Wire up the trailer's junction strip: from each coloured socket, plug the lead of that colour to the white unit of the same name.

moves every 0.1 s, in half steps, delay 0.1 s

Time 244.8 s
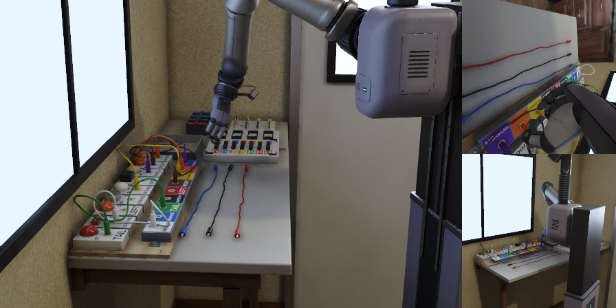C515 R490607663458587525509532406011t515523591i515556591m505537562r491534556e515502629

R543518529525440449500
R542518531525440449500
R541518529525440449500
R540518530527440450500
R541518529525440449500
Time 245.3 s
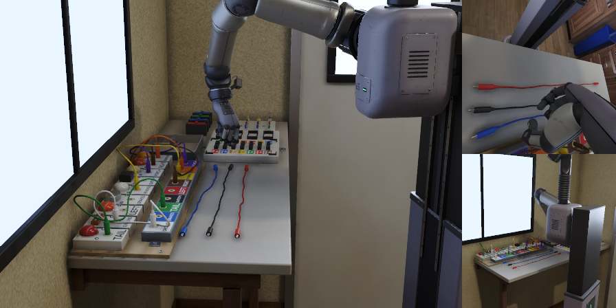C515 R497610669476593527552536423011t515523591i515556591m505537562r491534556e509514619

R540518530527440452500
R543518529525440449500
R543522529527440450500
R541532529525442451500
R539548528524444453500
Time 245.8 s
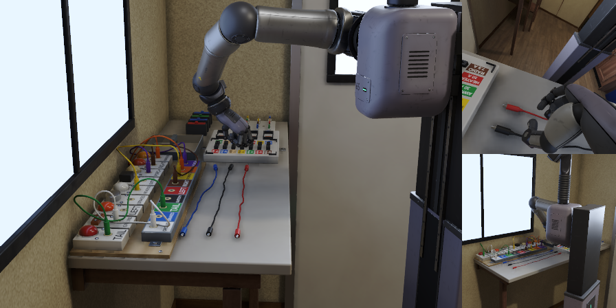C515 R506614676496592539590521461011t515523591i515556591m505537562r491534556e507528609

R534560524520452460500
R524570517515468473500
R515562507509482486500
R508542501
hold
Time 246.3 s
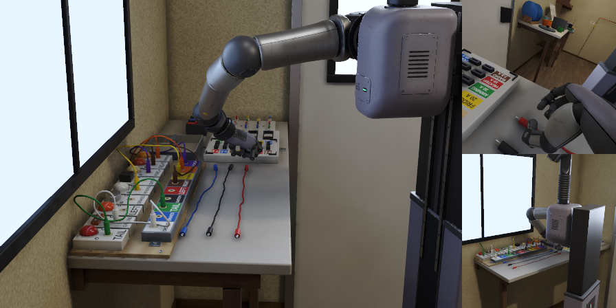C515 R512625681504586551600501491011t515523591i515556591m505537562r491534556e509545603

hold
R501500498
hold
hold
R501512498
R501526498
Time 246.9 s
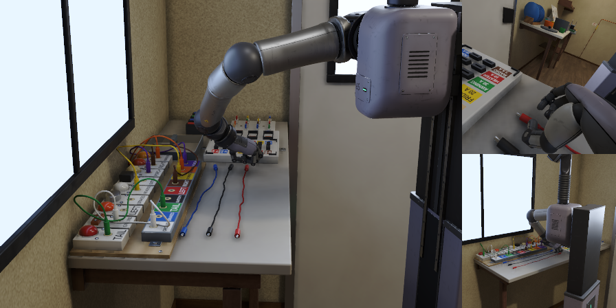C515 R512628681504586552600500492011t515523591i515556591m505537562r491534556e509548604

R501534498
R501534498
R501524498
R503516499
R503508499
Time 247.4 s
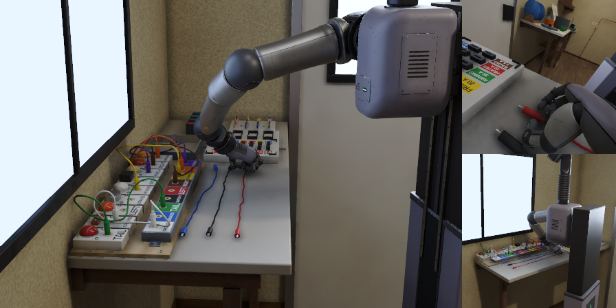C515 R512633681504586552600500492011t515523591i515556591m505537562r491534556e510552605

hold
hold
hold
hold
hold
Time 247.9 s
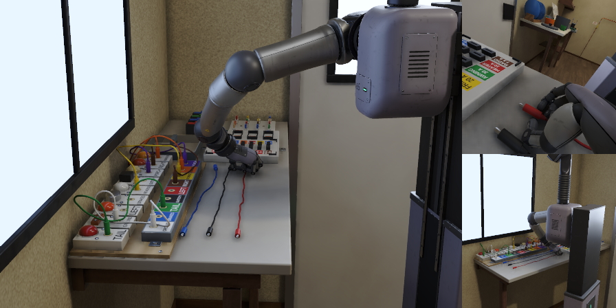C515 R512635681504586552600500492011t515523590i515556591m505537562r491534556e510552606

Rt499503500i500497500
Rt499505500i500495500
Rt500505500
Ri501495500
Ri501495500
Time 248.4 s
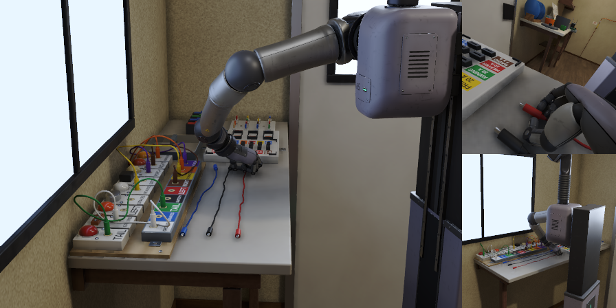C515 R512635681504586552600500492007t515525590i515553591m505537562r491534556e510552606

hold
Rt500498500i500499500
Rt500504498i501495497m500500499r500500498
Rt500508496i501491495m500500497
Rt500509496r500500497
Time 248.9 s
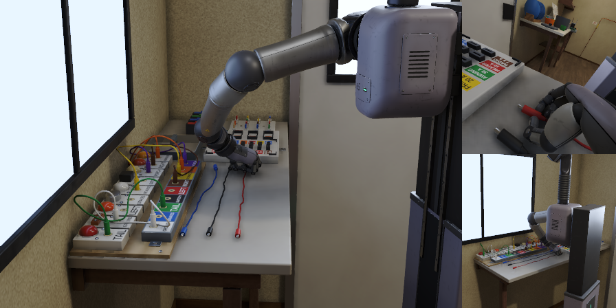C515 R513635681504586552600500492003t515527590i516548591m505537562r491534555e510552606

R501496498t500505498i501495498m500500497
R501472498t500504499i501496499m500500497r500500498
R501442498r500500498e491454489
R494404492496506505500m500500497r500500498
R489382482494512513500r500500498
